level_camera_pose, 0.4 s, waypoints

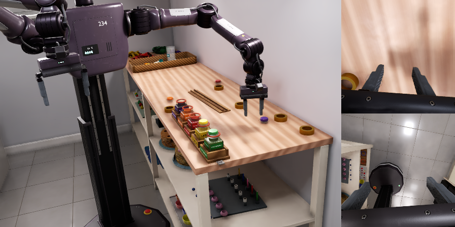R -337 278 929, 0 100 0, -87 0 -50, 110. L 309 556 1341, -1 100 0, -100 -1 5, 55. Base. Camera 639, -4 36 93, 100 10 0
R416570482500600500413500450110 L577639585499600500400499505055 B500500500

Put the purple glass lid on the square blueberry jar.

L594648603500600500400500504055
